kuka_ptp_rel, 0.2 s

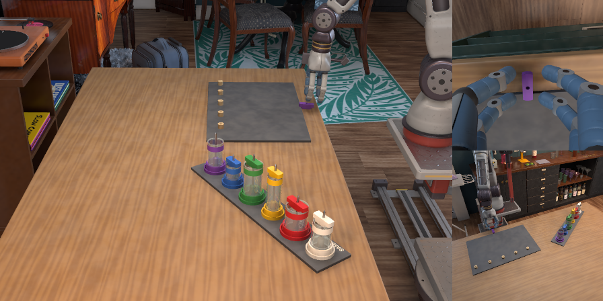R joints 18 8 136 2 33 -108, 653 -113 48, 6 -1 -100, 4 100 0, 30, tips 18 -21 148, 18 25 148, -18 21 146, -18 -23 146. Torso joints 344. Base. Camera 943 1577 772, -1 -88 -48, -100 0 1

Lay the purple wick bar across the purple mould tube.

GRIP(19.5)
SET_thumb({thumb_x 0.0, thumb_y 3.7, thumb_z -0.5})
SET_index({index_x 0.0, index_y -2.4, index_z 0.0})
SET_middle({middle_x 0.0, middle_y -2.5, middle_z -0.7})
SET_ring({ring_x 0.0, ring_y 2.8, ring_z -0.6})
